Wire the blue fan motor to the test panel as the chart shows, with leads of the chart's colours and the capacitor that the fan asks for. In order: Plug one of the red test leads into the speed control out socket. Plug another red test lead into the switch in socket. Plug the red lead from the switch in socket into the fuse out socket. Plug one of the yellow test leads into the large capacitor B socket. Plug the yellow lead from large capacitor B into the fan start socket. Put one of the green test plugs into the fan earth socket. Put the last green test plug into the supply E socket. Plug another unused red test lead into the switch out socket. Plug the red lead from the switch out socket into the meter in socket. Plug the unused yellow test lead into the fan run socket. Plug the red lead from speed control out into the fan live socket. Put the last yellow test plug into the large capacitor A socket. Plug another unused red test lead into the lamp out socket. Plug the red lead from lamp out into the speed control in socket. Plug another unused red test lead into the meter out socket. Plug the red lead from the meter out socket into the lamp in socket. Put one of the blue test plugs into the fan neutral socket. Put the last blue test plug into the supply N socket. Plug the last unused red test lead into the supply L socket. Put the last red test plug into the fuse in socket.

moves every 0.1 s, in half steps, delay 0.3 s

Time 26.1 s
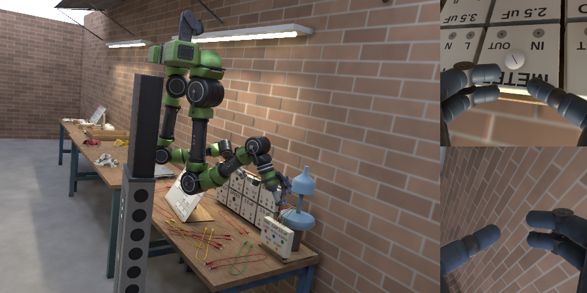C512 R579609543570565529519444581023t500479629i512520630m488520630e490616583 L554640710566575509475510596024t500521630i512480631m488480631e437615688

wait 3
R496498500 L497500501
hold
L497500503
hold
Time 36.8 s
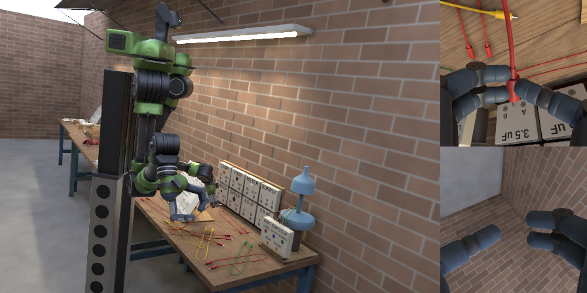C512 R499608477575565491555444562023t500479629i512520630m488520630e440616555 L525679680536593506498494600002t500509626i512489630m488490631e421610671

L540572620508468527500
L500570629508466529500
L471564637506464531500
L461556636504464530500
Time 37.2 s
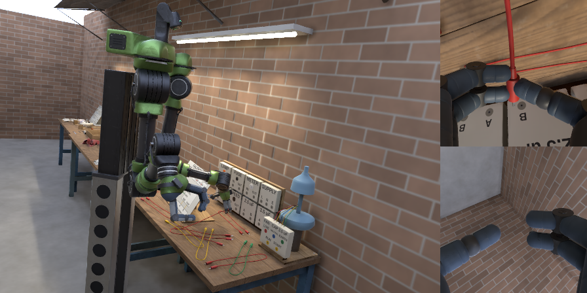C512 R499608477575565491555445562023t500479629i512520630m488520630e440616555 L540691697525596515480490598002t500509626i512489630m488490631e446616666

L473538620501468524500
L490522596500476518500
L501508558501486510500
L502502528
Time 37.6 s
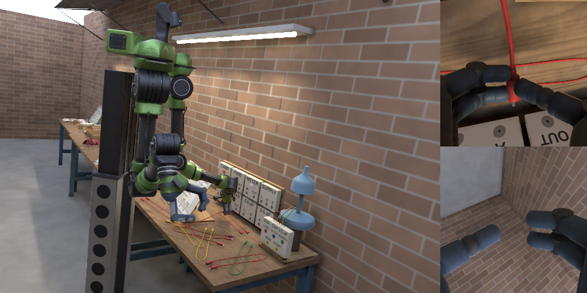C512 R499608477575565491555444562023t500479629i512520630m488520630e440616555 L535700719505598519463484592002t500509626i512489630m488490631e462616669

Lt500483487i500517489
Lt500486490i500514491m500515491
Lt500487492i500513492m500513492
hold
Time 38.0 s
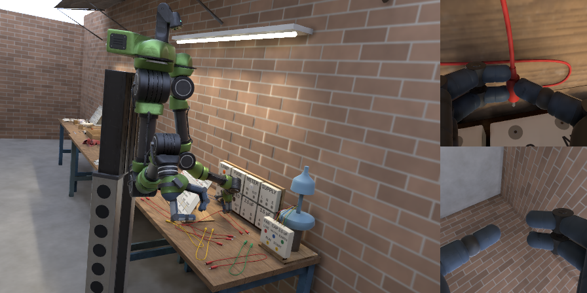C512 R499608477575565491555445562023t500479629i512520630m488520630e440616555 L535702727500598520459482589002t500509626i512489630m488490631e469615672

hold
hold
L500500500
hold
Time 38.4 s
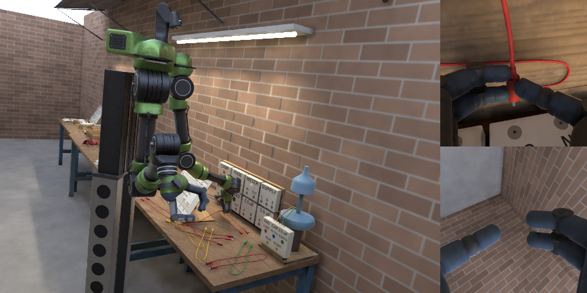C512 R499608477575565491555445562023t500479629i512520630m488520630e440616555 L535702727500598520459482589002t500509626i512489630m488490631e469615672

hold
L513498508
L526496517502500498500
L540496525
L540496525501500496500
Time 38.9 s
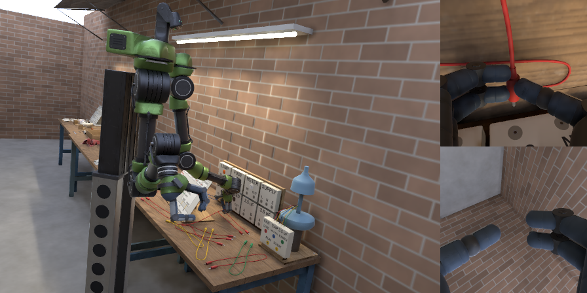C512 R499608477575565491555445562023t500479629i512520630m488520630e440616555 L535702727500598520459482589002t500509626i512489630m488490631e469614672

L529496521
L513498510502500498500
L502498504
hold
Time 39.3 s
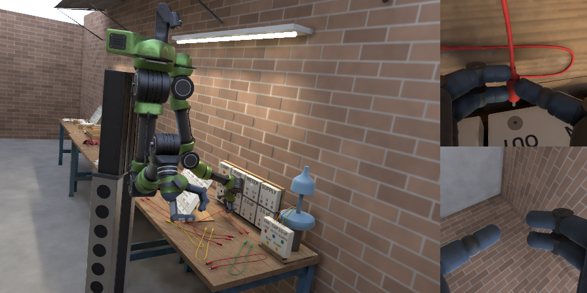C512 R499608477575565491555445562023t500479629i512520630m488520630e440616555 L541701730501598521459481589002t500509626i512489630m488490631e476613675

hold
hold
L507500505
L513500510
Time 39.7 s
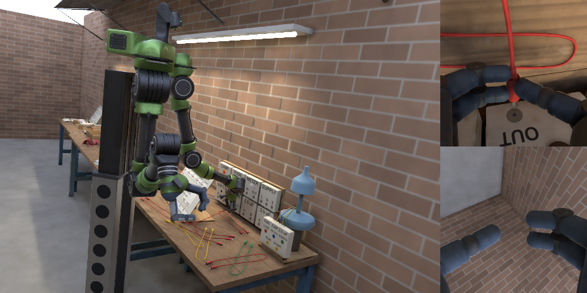C512 R499608477575565491555445562023t500479629i512520630m488520630e440616555 L543701731502598522458481589002t500509626i512489630m488490631e476613675

L516498514
L516498512
L513498510498500500500
L511500509
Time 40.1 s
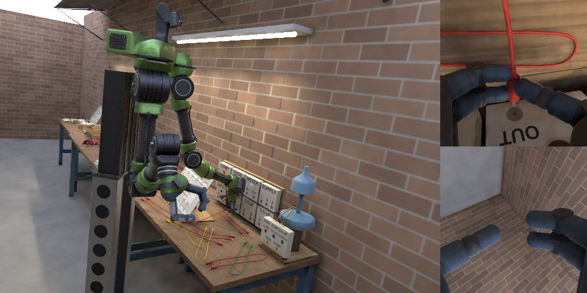C512 R499608477575565491555445562023t500479629i512520630m488520630e440616555 L544701732502598522458481589002t500509626i512489630m488490631e478612676

L511498509
L511498509
L513498508
L516498512
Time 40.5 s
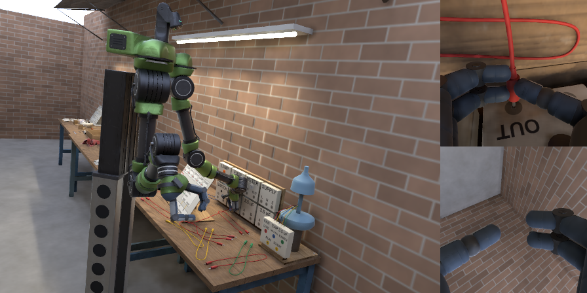C512 R499608477575565491555445562023t500479629i512520630m488520630e440616555 L547701734501598521458482589002t500509626i512489630m488490631e482611678

L518498514t500485489i500515491m500515490
L518498514t500483487i500516489m500517489
Lt500481485i500518488m500519487
L515496510
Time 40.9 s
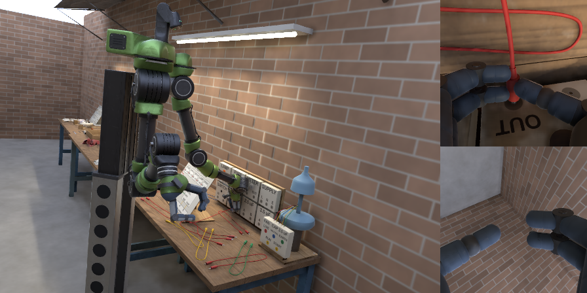C512 R499608477575565491555444562023t500479629i512520630m488520630e440616555 L548701735501598521459482589002t500509626i512489630m488490631e485610679

hold
hold
hold
L502498504
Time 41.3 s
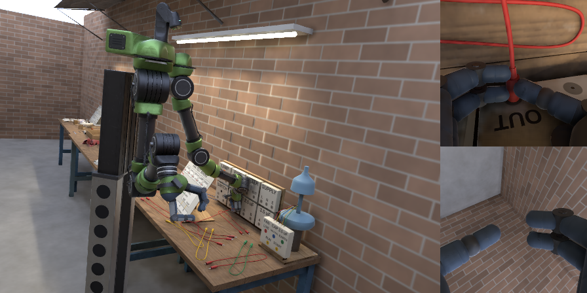C512 R499608477575565491555444562023t500479629i512520630m488520630e440616555 L550702736501598521459481589002t500509626i512489630m488490631e486609680

L498500500t500485489i500515490m500515490
Lt500497497i500504496m500504496
Lt500509502i500493499m500493499
Lt500512503i500491500m500490500
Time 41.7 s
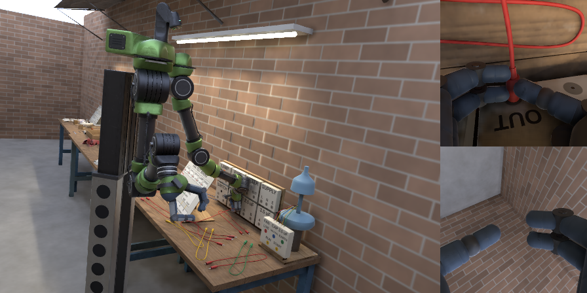C512 R499608477575565491555444562023t500479629i512520630m488520630e440616555 L550702736501598521458481589002t500509626i512489630m488490631e486609680

L498498500t500513504i500490501m500490501
L491494495t500507503i500494501m500494501
L485490490t500502501i500498500m500498500
L480484484
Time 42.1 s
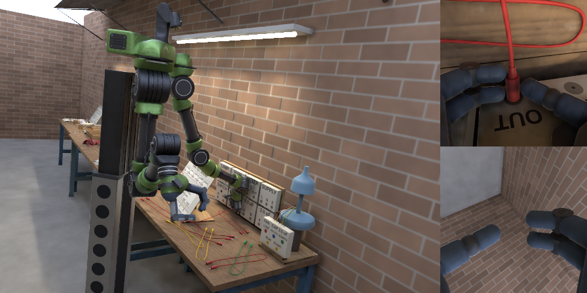C512 R499608477575565491555445562023t500479629i512520630m488520630e440616555 L550702736501598521458482589021t500519629i512481630m488481630e486609680

L478480483i500501500
L482482486
hold
hold
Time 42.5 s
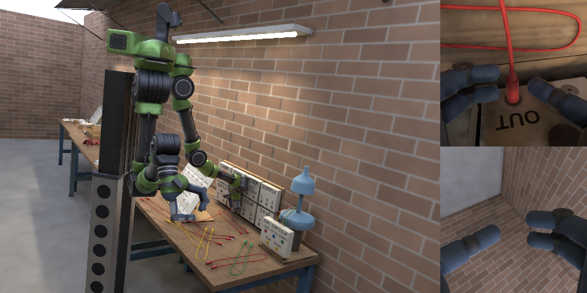C512 R499608477575565491555445562023t500479629i512520630m488520630e440616555 L547700734501598521458482589025t500522630i512479630m488480630e481611678

hold
L498500500
hold
L496494499502500498500
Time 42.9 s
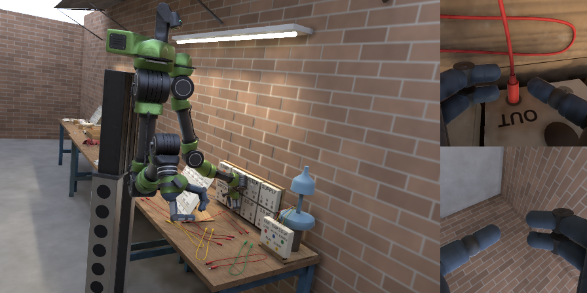C512 R499608477575565491555445562023t500479629i512520630m488520630e440616555 L546698733501598521458482589025t500522630i512480630m488480630e479612677

L493484495503500492500
L491466489504500485500
L486444484503498477500
R496500499 L485422480502496471500
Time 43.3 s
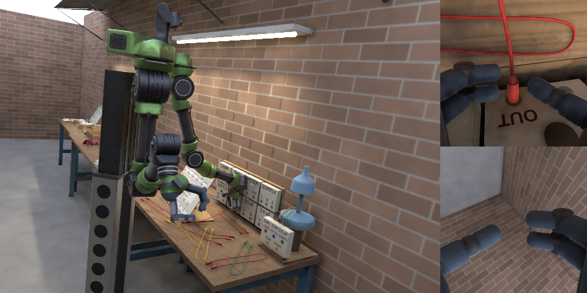C512 R499608477575565491555445562023t500479629i512520630m488520630e440616555 L546698733503598521458482589025t500522630i512480630m488480630e478612676

L485404480498494466500
L490386483493490465500
L496370486489490461500
L498356488487488459500
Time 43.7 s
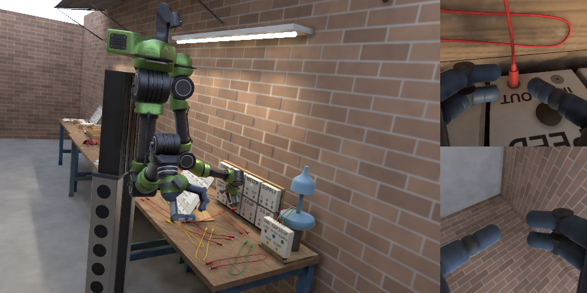C512 R499608477575565491555445562023t500479629i512520630m488520630e440616555 L544687730516596523454487588025t500522630i512480630m488480630e465615671

L499346492483488458500
L493340495479490458500
L486338498473490459500
L474340501471492459500
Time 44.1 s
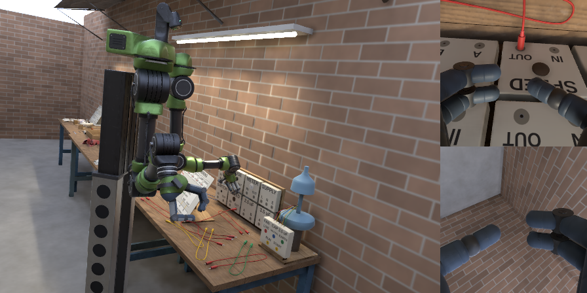C512 R499608477575565491555445562023t500479629i512520630m488520630e440616555 L544664727536591518447504585025t500522630i512480630m488480630e455616667

L467340506467494460500
L457344510469500460500
L449346509471504461500
L446362507475508465500
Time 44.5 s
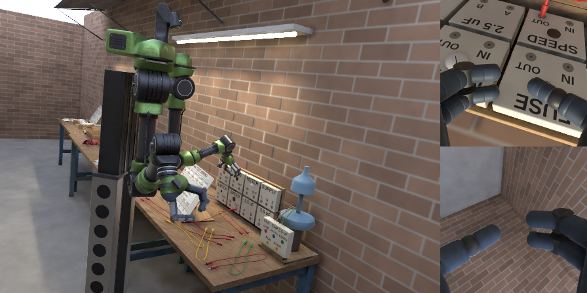C512 R499608477575565491555445562023t500479629i512520630m488520630e440616555 L542638727556583506447530579025t500522630i512480630m488480630e452616666

L452386504482508472500
L464420503490508481500
L478456501
hold
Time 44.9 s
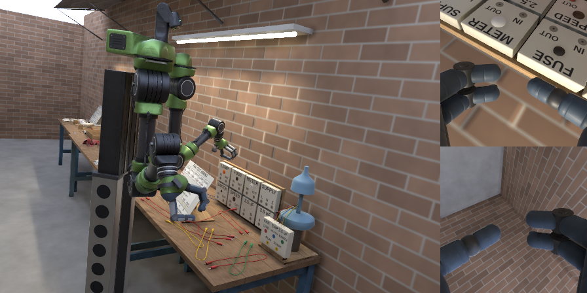C512 R499608477575565491555445562023t500479629i512520630m488520630e440616555 L534614728572569493458551575025t500522630i512480630m488480630e454616667

hold
L498498500500500498500
hold
L498500500
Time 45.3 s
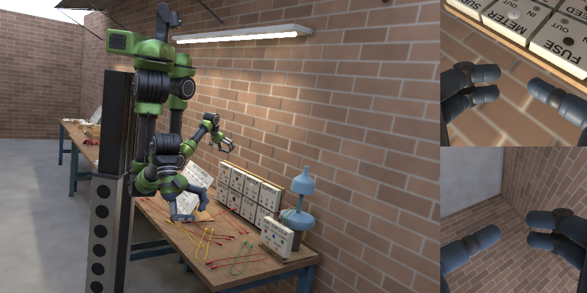C512 R499608477575565491555445562023t500479629i512520630m488520630e440616555 L532608728574566490461554574025t500522630i512480630m488480630e455616668

hold
hold
B500504505
B501511515
B501520526
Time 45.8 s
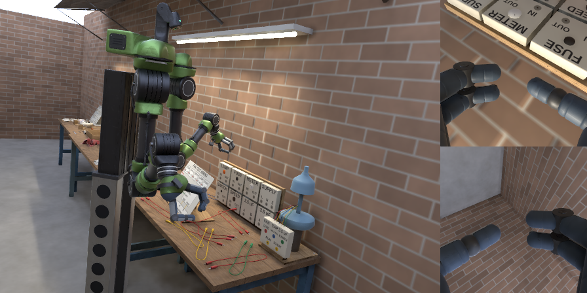C512 R499608477575565491555445562023t500479629i512520630m488520630e440616555 L532608728575566490462555574025t500522630i512480630m488480630e455616668

B501528536
B501535545
B501542555
B501548563
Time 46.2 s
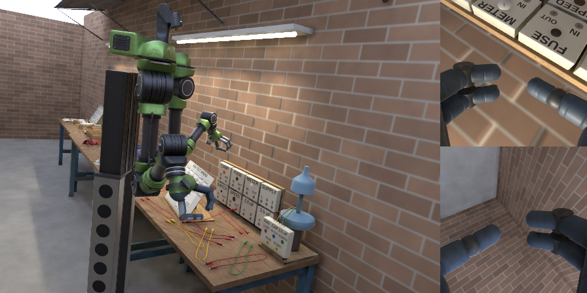C512 R509609488576565497551444565023t500479629i512520630m488520630e445616563 L525608740575566496457554572025t500522630i512480630m488480630e452616677

B501553569
B501556574
B500559579
B499562582
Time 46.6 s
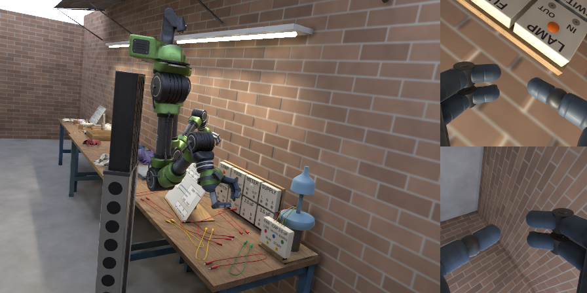C512 R533609525575565510539444574023t500479629i512520630m488520630e456616586 L504608776575566509445555563025t500522630i512480630m488480630e443616700

B499563583
B500563583
B500561582
B500559578
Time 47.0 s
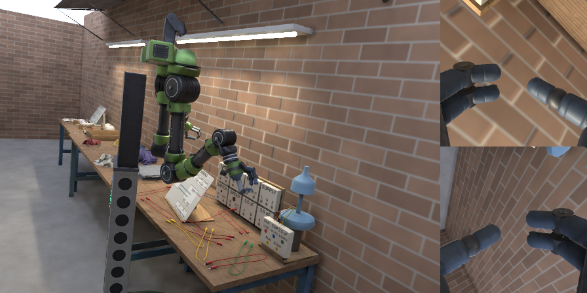C512 R553609578571566527521445581023t500479629i512520630m488520630e464616619 L466608815571566526432555548025t500522630i512480630m488480630e425616727

B500555573
B501551567
B501545561
B501539552
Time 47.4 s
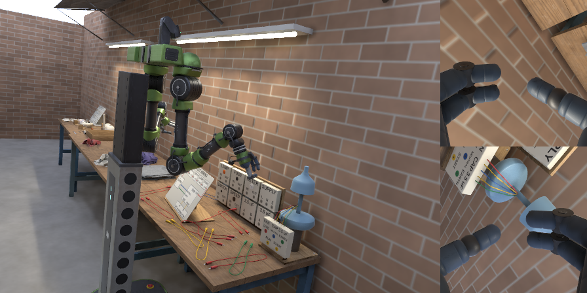C512 R559608633563566542502445583023t500479629i512520630m488520630e464616653 L421609845563566541423555531025t500522630i512480630m488480630e401616748

B501532543
B501525533
B501517523
B501509512
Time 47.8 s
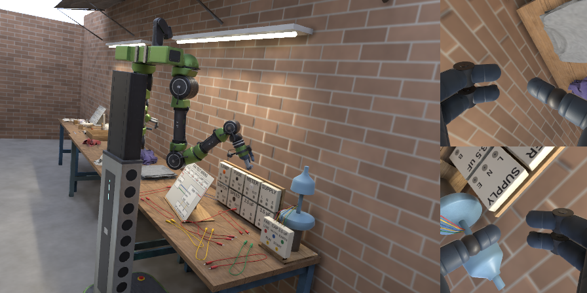C512 R557608671555566551489445583023t500479629i512520630m488520630e460616675 L387609858556566551419555519025t500522630i512480630m488480630e383616759

hold
hold
hold
hold
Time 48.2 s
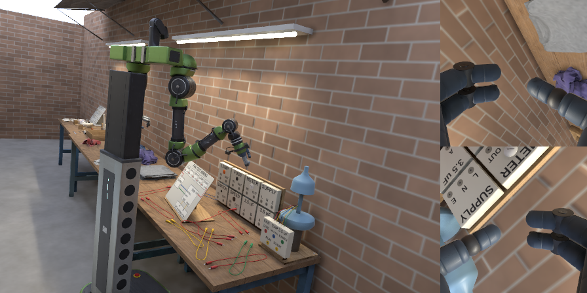C512 R555608681553565554485445582023t500479629i512520630m488520630e458616681 L377609860554566553418555515025t500522630i512480630m488480630e377616762

hold
hold
hold
hold
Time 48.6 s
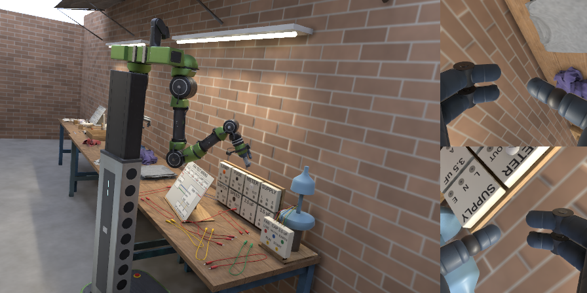C512 R556609680553565554485444582023t500479629i512520630m488520630e458616681 L378608860554566553418555515025t500522630i512480630m488480630e378616762

hold
R500504497501502501500
R506526497506510508500
R510556499511522517500
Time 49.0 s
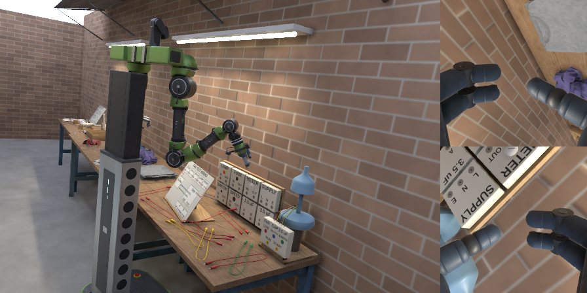C512 R556608680553565554485445582023t500479629i512520630m488520630e458616681 L378609860554566553418555515025t500522630i512480630m488480630e378616762

R517596497516536527500
R524626496518548535500
R527646493516556538500
R528652491511558540500
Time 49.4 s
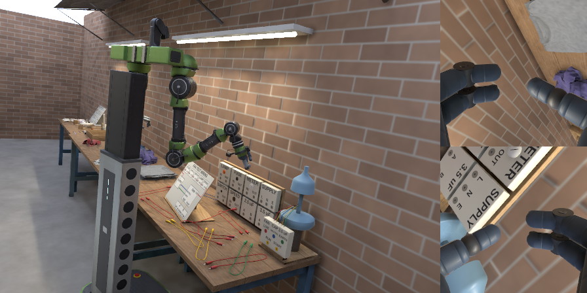C512 R557616680553567552497440580023t500479629i512520630m488520630e458616681 L378608860554566553418555515025t500522630i512480630m488480630e378616762

R525654489506558540500
R521654490499558538500
R516654493493558538500
R511654494486556537500
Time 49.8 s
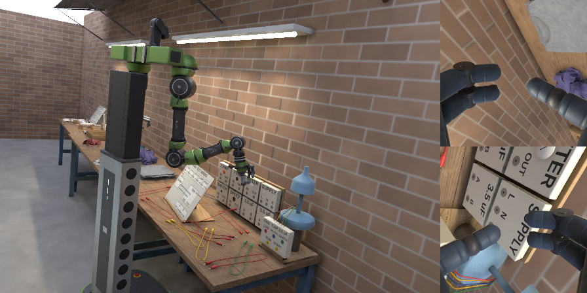C512 R562641679552575541535437569023t500479629i512520630m488520630e459616681 L378608860554566553418555515025t500522630i512480630m488480630e378616762

R508648497480552534500
R503642500475546534500
R499630501473540533500
R493618501472534531500
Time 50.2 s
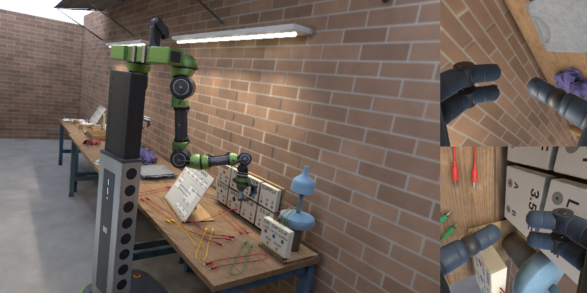C512 R565667677545587520568452556023t500479629i512520630m488520630e466615681 L378608860554566553418555515025t500522630i512480630m488480630e378616762

R486604503473526530500
R480592503476518530500
R477572503482510527500
R479552504489506523500
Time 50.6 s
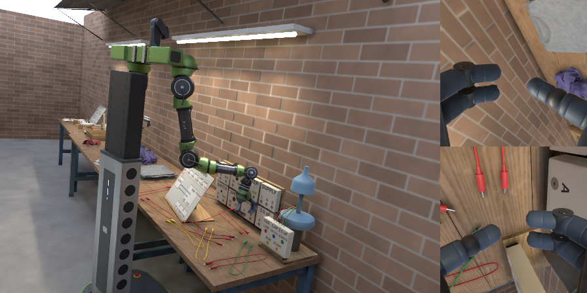C512 R564688677530595498585474546023t500479629i512520630m488520630e478613683 L378608860554566553418555515025t500522630i512480630m488480630e378616762

R483530503494502514500
hold
R494502500500500503500
R499498499
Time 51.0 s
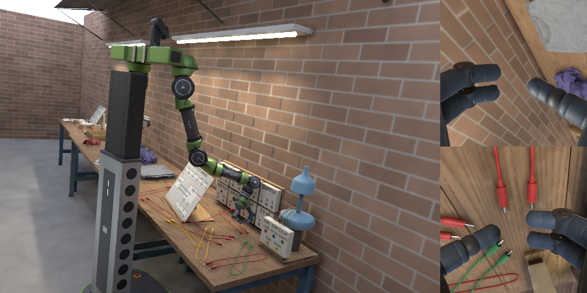C512 R561698678517598488590490543023t500479629i512520630m488520630e487611685 L378608860554566553418555515025t500522630i512480630m488480630e378616762

hold
hold
R497514503t500501500i500499500m500499500
R494530506t500508496i500494498m500494498
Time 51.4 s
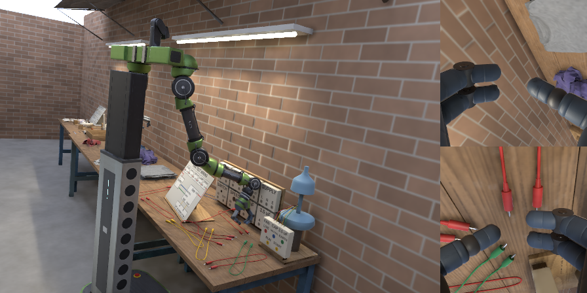C512 R560699678515598488590491543023t500479629i512520630m488520630e487610685 L378608860554566553418555515025t500522630i512480630m488480630e378616762

R492542508500502500500t500502500i500499500m500499500
R492544508t500508497i500494498m500494498
R493538507t500498502i500501501m500501501
R494532503t500503499i500497499m500497499
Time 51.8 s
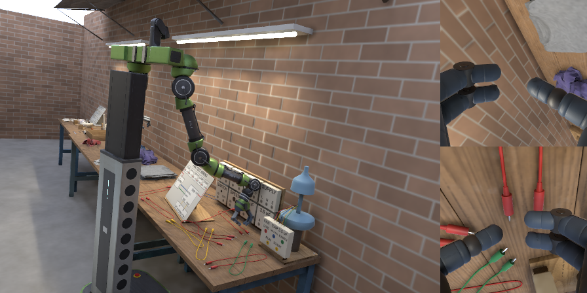C512 R560702679515598488590491543016t500484627i512517629m488517629e489610685 L378608860554566553418555515025t500522630i512480630m488480630e378616762

R497528500t500497502i500502501m500502501
R497528500i500501501m500501501
R499526499500500500500t500497502
R497522500
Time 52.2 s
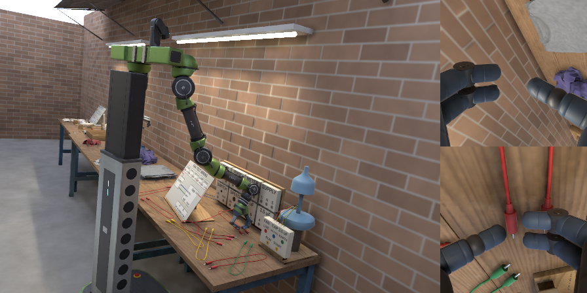C512 R559709680515598488590491542013t500485628i512515629m488515629e492609686 L378608860554566553418555515025t500522630i512480630m488480630e378616762

R499514499
hold
hold
hold
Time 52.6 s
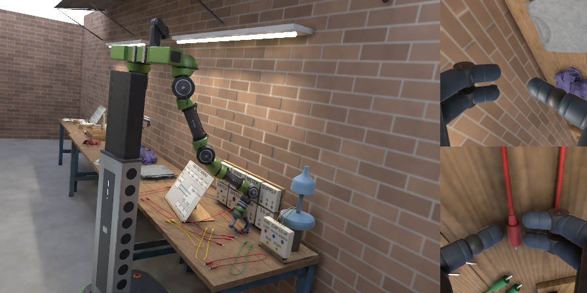C512 R559712680515598488590492542017t500482629i512516630m488516630e496607686 L378608860554566553418555515025t500522630i512480630m488480630e378616762

hold
Rt500501501i500498500m500498500
Rt500504501i500495500m500495500
hold
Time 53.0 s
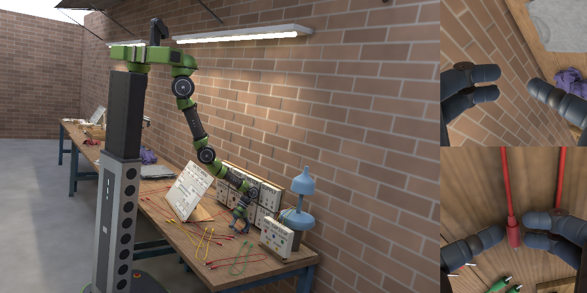C512 R559712680515598488590491542017t500482629i512516630m488516630e496607686 L378609860554566553418555515025t500522630i512480630m488480630e378616762

Rt500504500i500496500m500495500
Rt500504500i500496500m500495500
Rt500500501i500496501m500500501
Rt500501499i500499500m500498499
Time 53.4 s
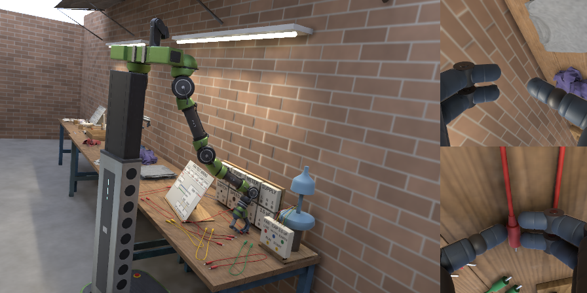C512 R559712680515598488590491542008t500487629i512512630m488512630e496607686 L378609860554566553418555515025t500522630i512480630m488480630e378616762

Rt500510493i500493496m500491495
Rt500518486i500487491m500485490
Rt500521483i500484489m500483489
Ri500483488m500482488
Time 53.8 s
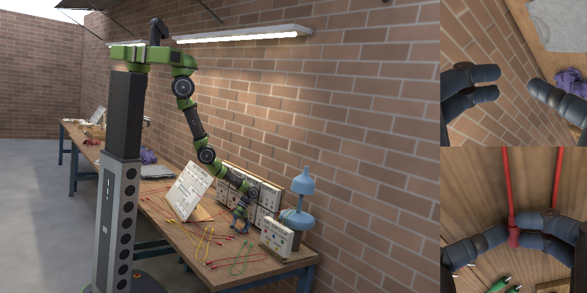C512 R559713680515598488590491542005t500488628i512510630m488510630e496607686 L378609860554566553418555515025t500522630i512480630m488480630e378616762

Rt500518486
hold
hold
hold
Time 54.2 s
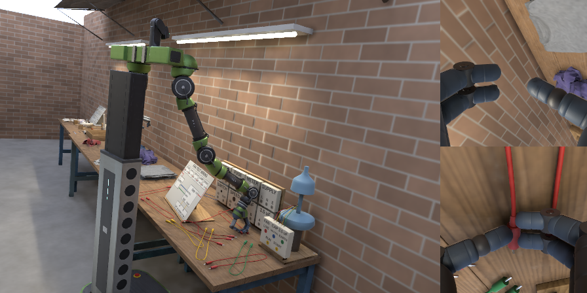C512 R559713680515598488590491542002t500491626i512510630m488510630e496607686 L378608860554566553418555515025t500522630i512480630m488480630e378616762

R499498499
R499492499
R499484499
R501476499
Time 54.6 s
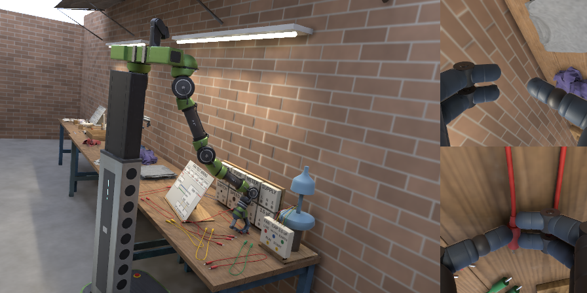C512 R559713680515598488590491542002t500491626i512510630m488510630e496607686 L378608860554566553418555515025t500522630i512480630m488480630e378616762

R507468496500502492500
R514462489501504482500
R516454484503504472500
R514446483504504467500
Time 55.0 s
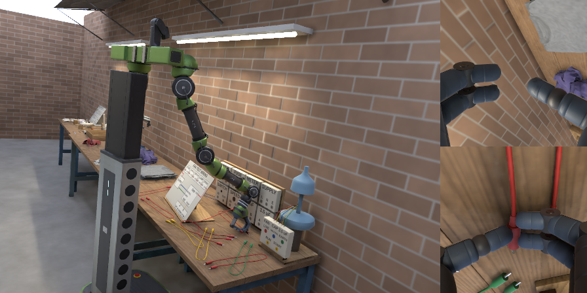C512 R560710680516598488590491542002t500491625i512510630m488510630e493608686 L378608860554566553418555515025t500522630i512480630m488480630e378616762

R497442492504500467500
R477442500504496470500
R451446513504490473500
R431446518506486475500
